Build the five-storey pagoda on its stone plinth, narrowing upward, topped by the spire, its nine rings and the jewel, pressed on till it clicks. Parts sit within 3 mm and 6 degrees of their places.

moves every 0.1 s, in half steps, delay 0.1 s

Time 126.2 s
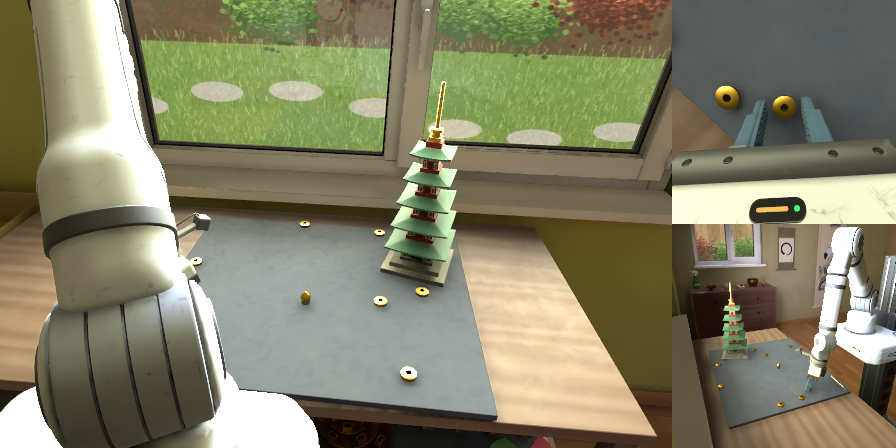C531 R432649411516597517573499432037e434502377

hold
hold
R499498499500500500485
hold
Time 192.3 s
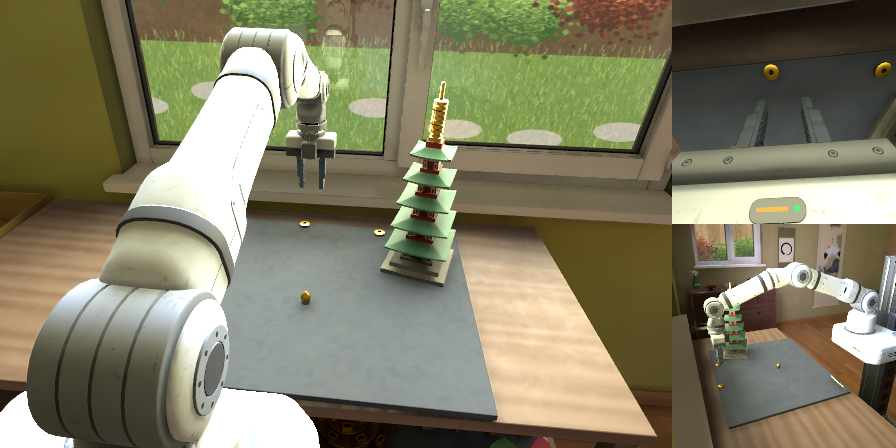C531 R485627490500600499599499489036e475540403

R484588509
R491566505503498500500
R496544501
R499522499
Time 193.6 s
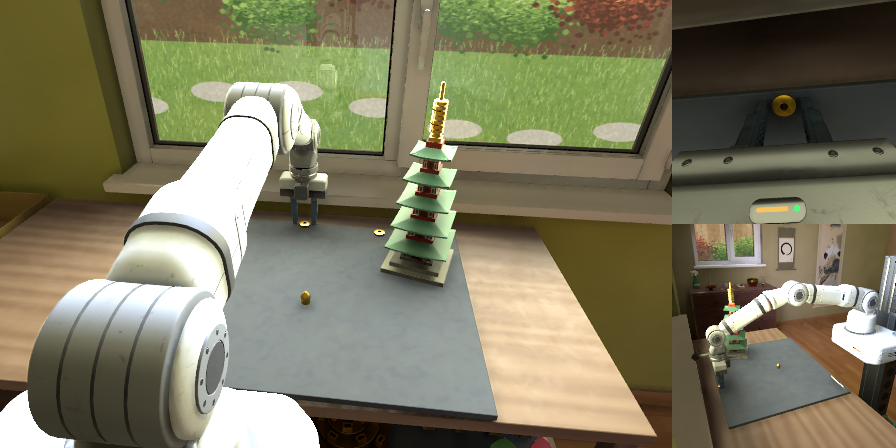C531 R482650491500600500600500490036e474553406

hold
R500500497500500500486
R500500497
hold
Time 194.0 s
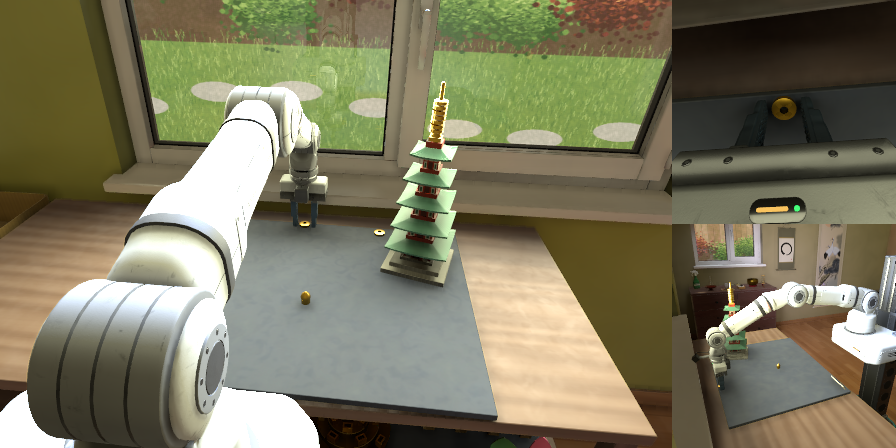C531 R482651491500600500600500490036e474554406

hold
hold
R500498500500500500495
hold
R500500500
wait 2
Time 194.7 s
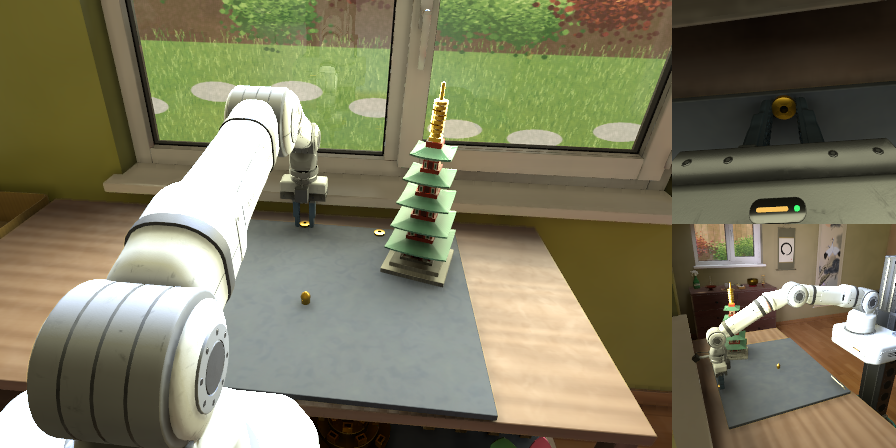C531 R482651491500600500600500490025e474554406

hold
R500482500
R501462499
R506430498
R512408492
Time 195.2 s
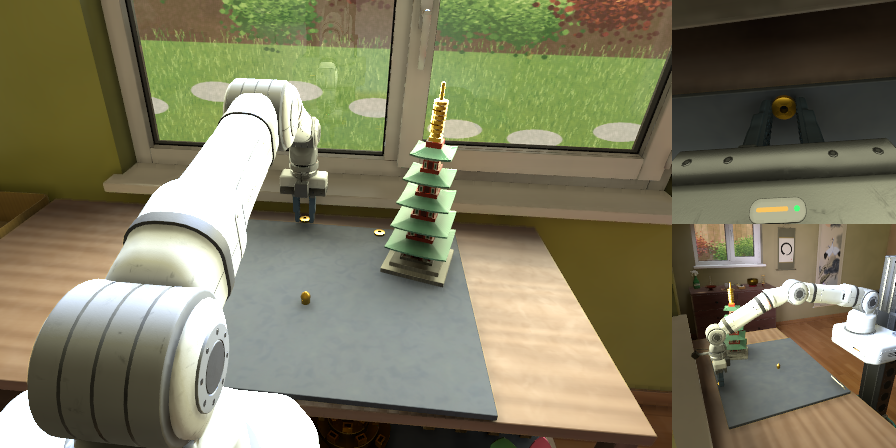C531 R482644491500600500600500490025e474548405

R521392487
R529392482
R535394480
R540396478
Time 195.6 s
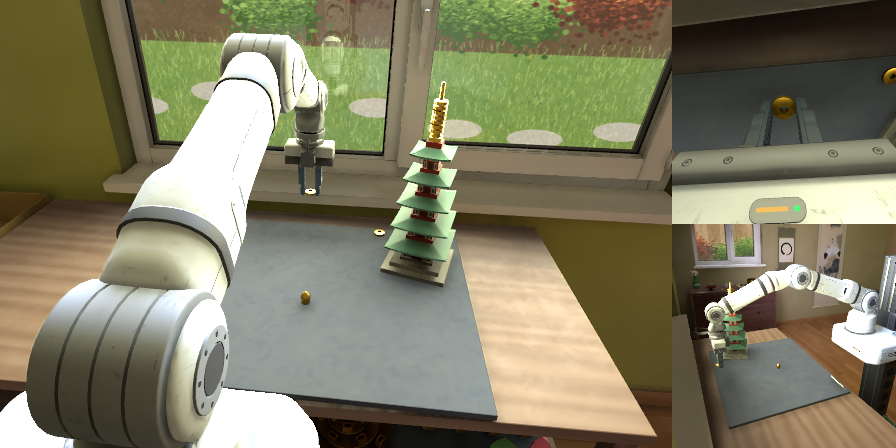C531 R488621488500600500600500490025e477532400

R543396476
R547400472
R550402469
R551404471
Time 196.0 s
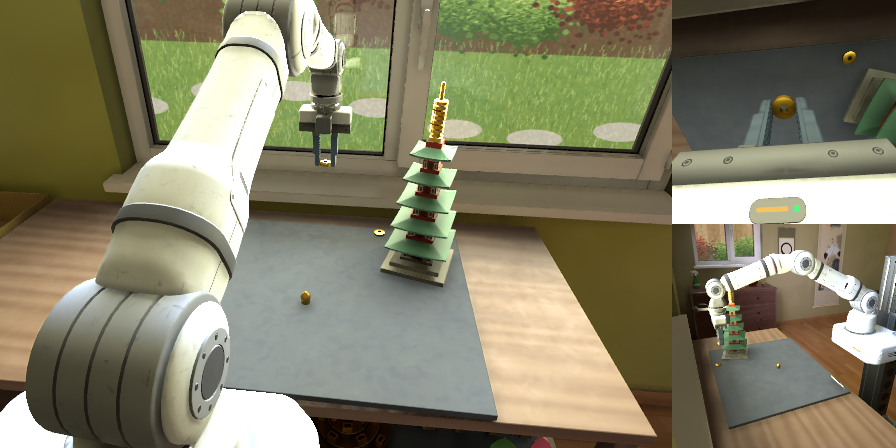C531 R498600483500600500600500490025e481519393

R553404469
R556408467
R559408467
R560410466
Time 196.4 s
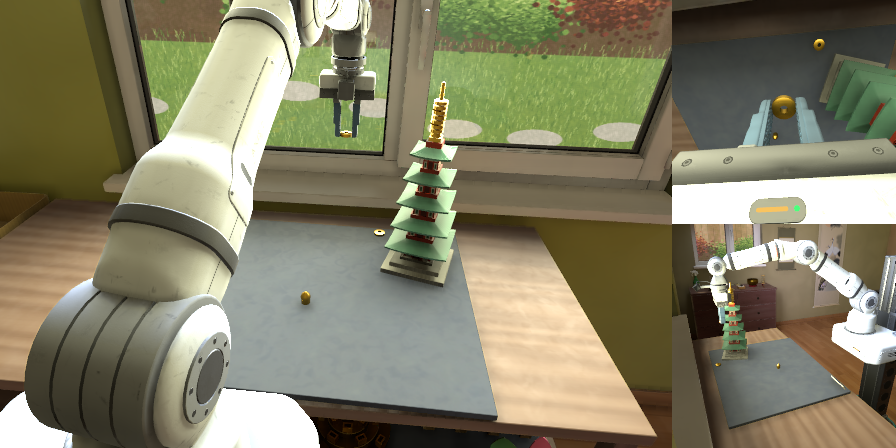C531 R508583477500600500600500490025e485512388

R562412464
R563414463
R566416463
R568418462
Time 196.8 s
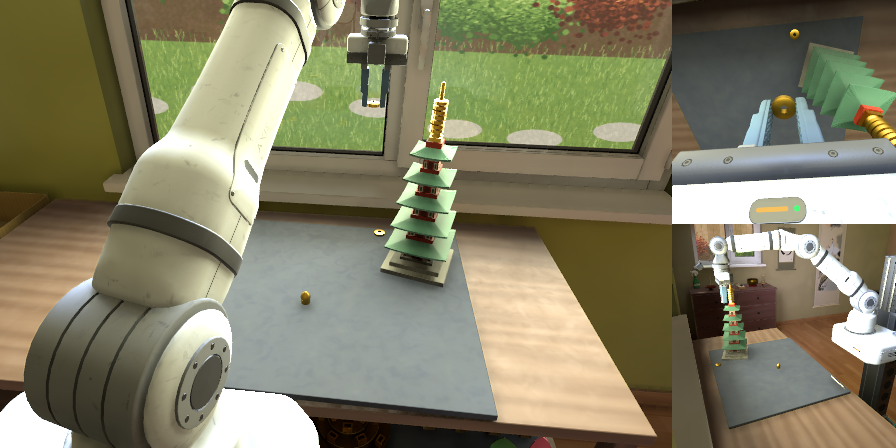C531 R523562469500600500599500490025e491506381

R571422459
R574426456
R576436457
R576450457
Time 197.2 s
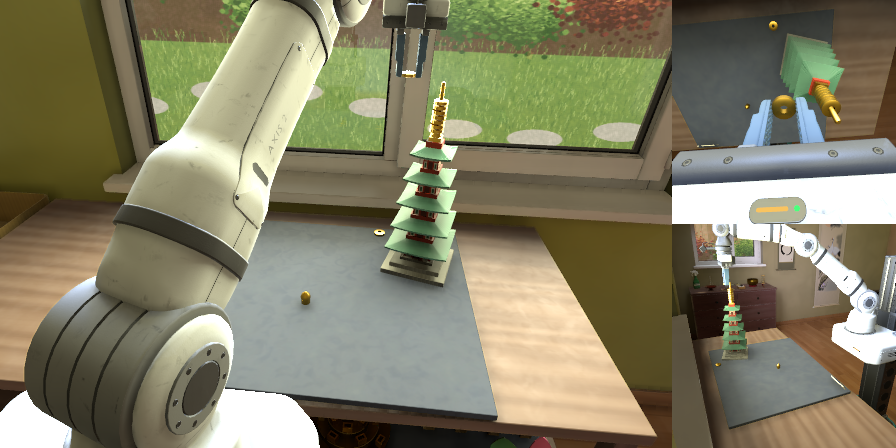C531 R538547460500600500599500490025e499506377

R565480462
R549508470
R528522483
R510526494
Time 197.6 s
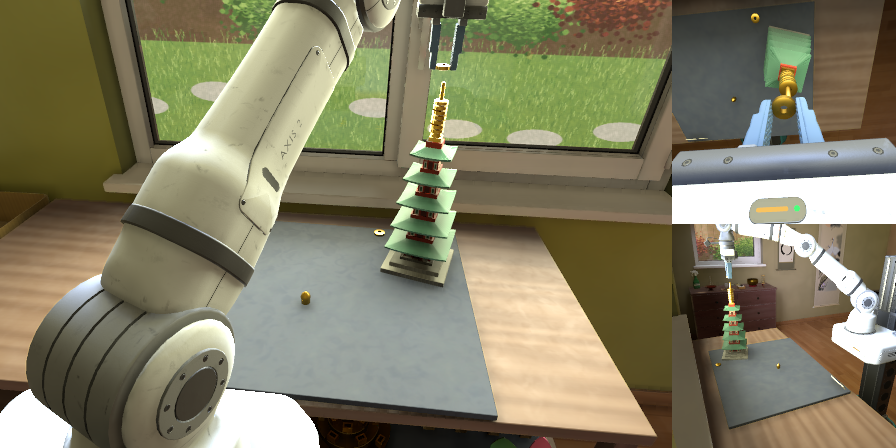C531 R549546454500600500599500490025e504505375

R501516499
hold
hold
R500500500
hold
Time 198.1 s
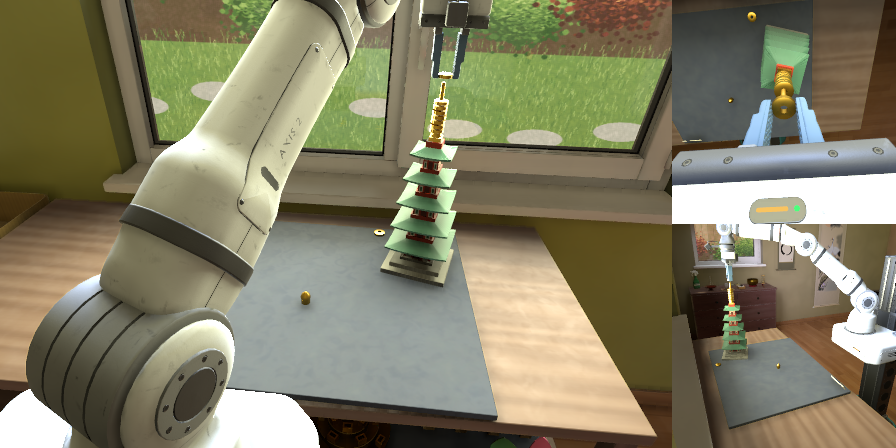C531 R549548454500600500599500490025e503505374

R500502500
R500506500
R500508500
R500510500
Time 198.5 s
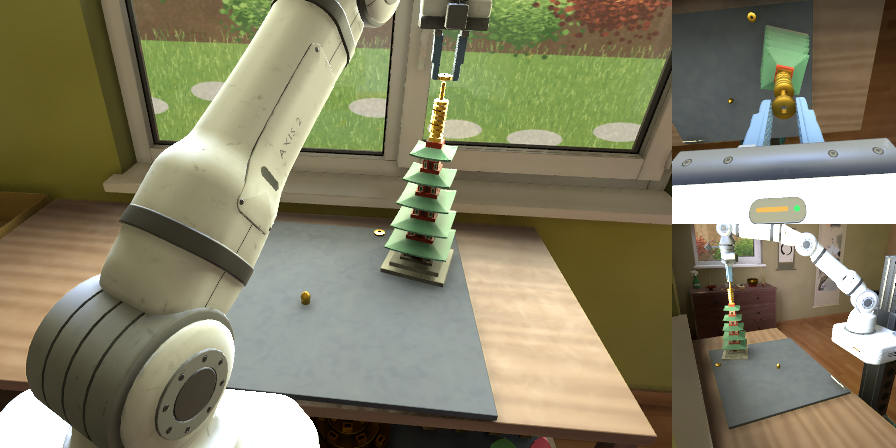C531 R549549454500600500599500490025e503505374

R499510499
R499512499
R500522500
R500536500
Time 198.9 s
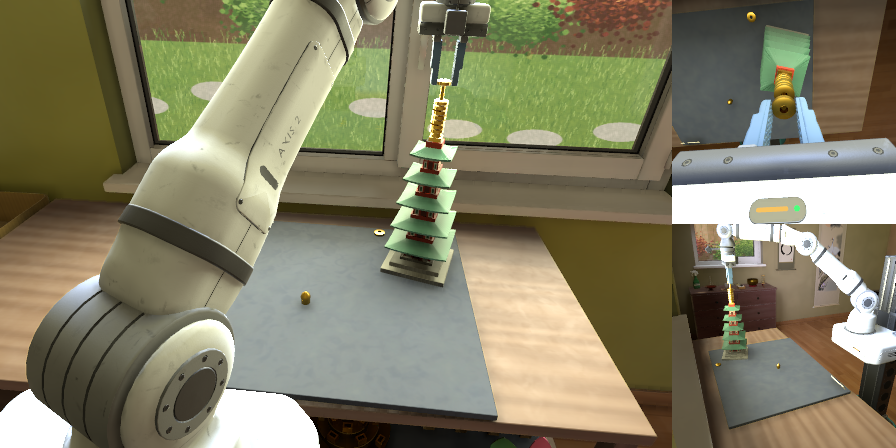C531 R549553454500600500599500490025e503504373

R500534500
R500522500
R500510500
hold
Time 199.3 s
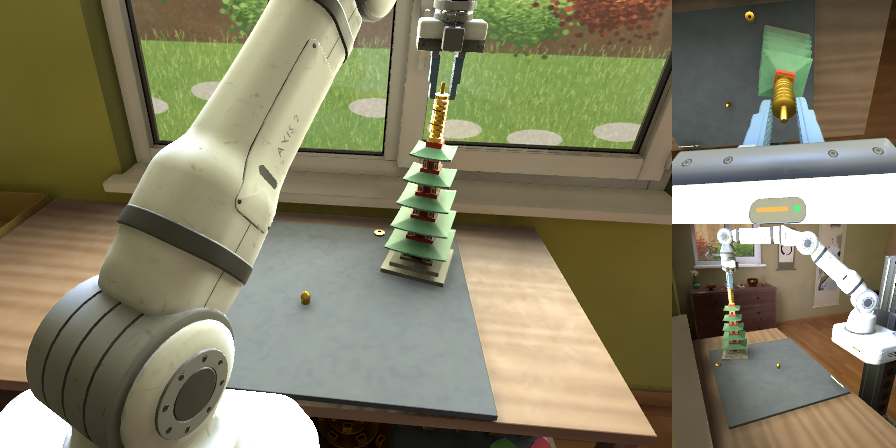C531 R549558454500600500599500490025e503503373

hold
R499500499500500500512
hold
hold
hold
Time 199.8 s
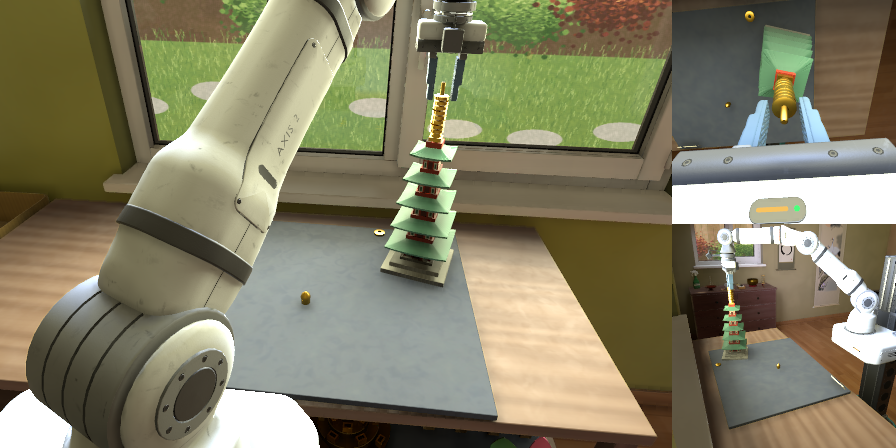C531 R549558454500600500599500490036e503503373

R501496499
R501482499
R500464500
R499442501
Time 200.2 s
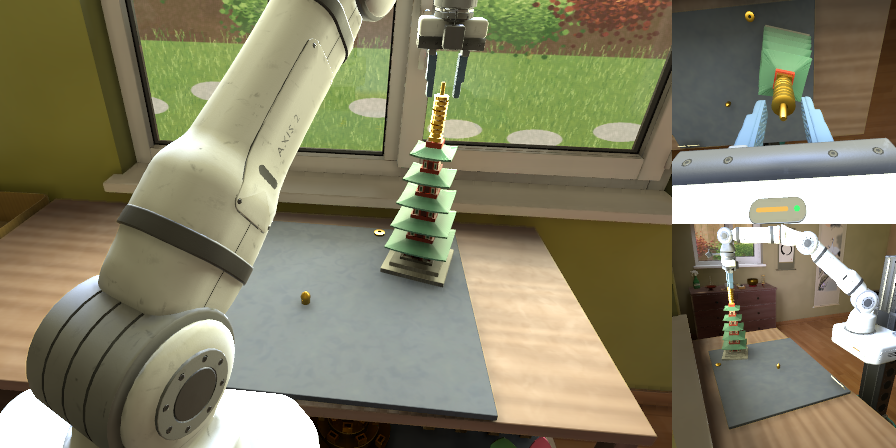C531 R549556454500600500599500490037e503503373

R495430507
R486450520
R476488537
R467536550
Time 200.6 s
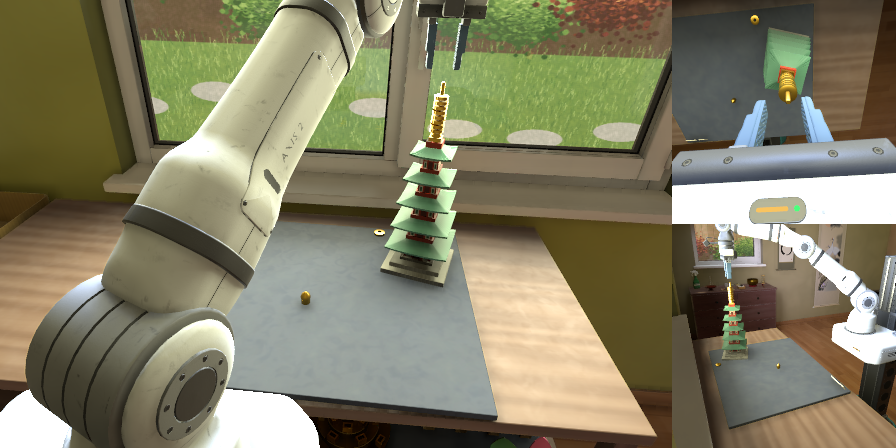C531 R547545458500600500599500490037e504510379

R464572556
R466592552
R469600546
R473602539
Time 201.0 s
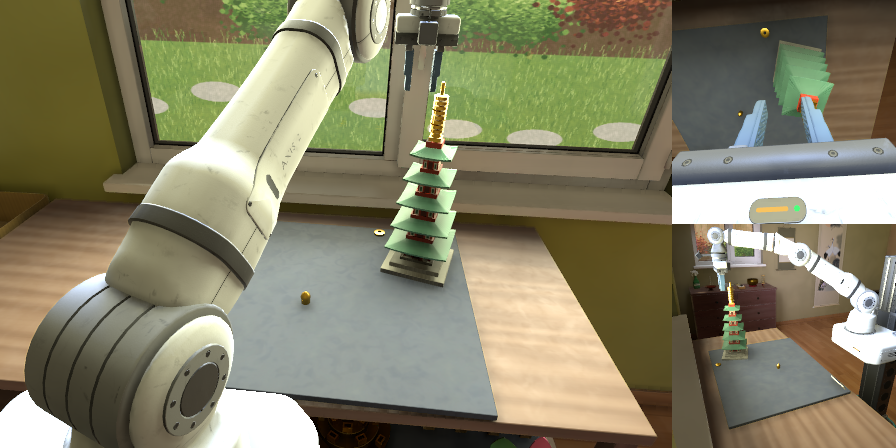C531 R540560467500600499599500490037e501515384

R475604535
R478604533500498500500
R480606531500496500500
R481608527500494500500
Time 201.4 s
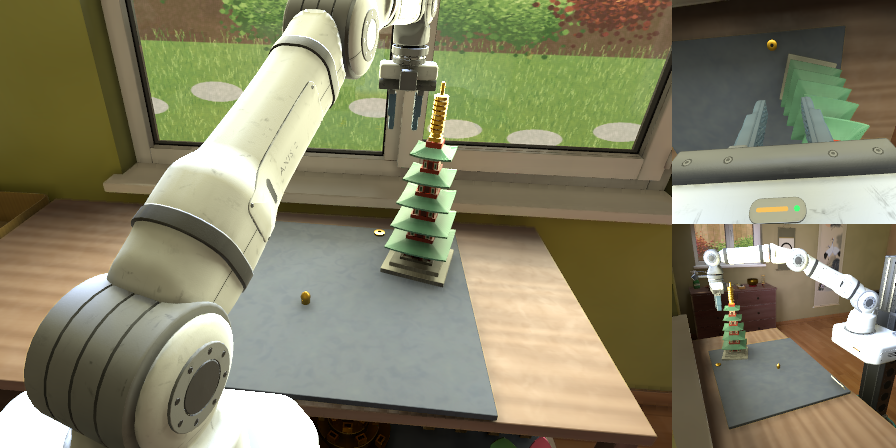C531 R535582475500600499600500491037e499521388

R484608525501494499500
R486608520503492500500
R486610520501492501500
R488612516500492500500
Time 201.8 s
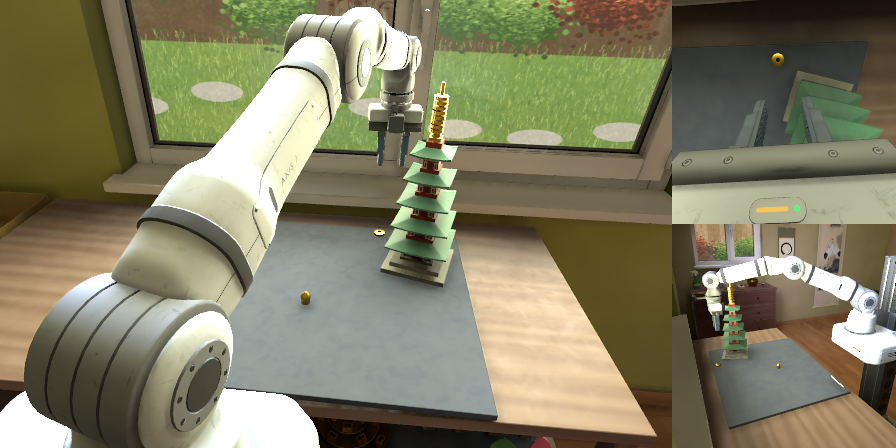C531 R532605480500600500600500496037e498529393

R491612514500492500500
R492610509500492500500
R497608508500492500500
R497600505500492500500
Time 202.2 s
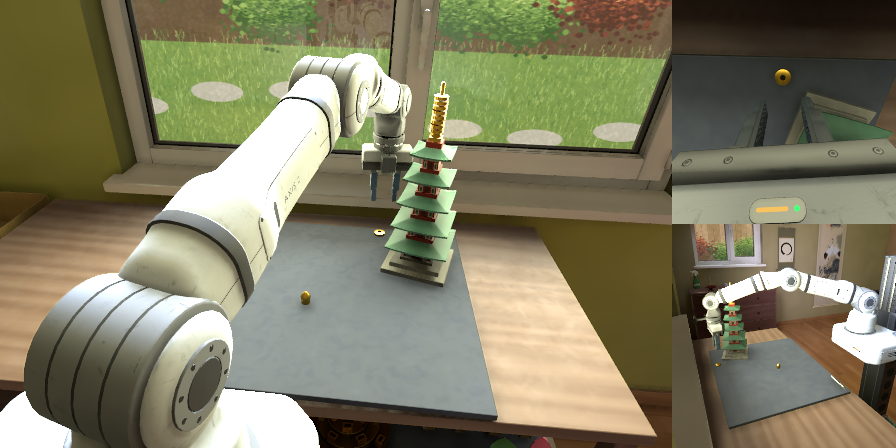C531 R530632482500600499600500503037e499546399

R497584503503494500500
R499558501
R500534500500498500500
R500516500
